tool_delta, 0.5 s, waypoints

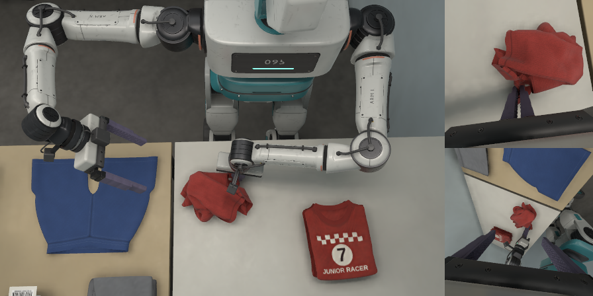R -213 967 256, 64 75 -15, -10 27 96, 128. L 40 1228 284, -2 100 0, -99 -2 15, 7. Base. Camera 1246, -1 96 29, 100 1 0

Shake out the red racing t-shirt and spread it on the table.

R500499500500500500500 L500496495502499499499 B500500500
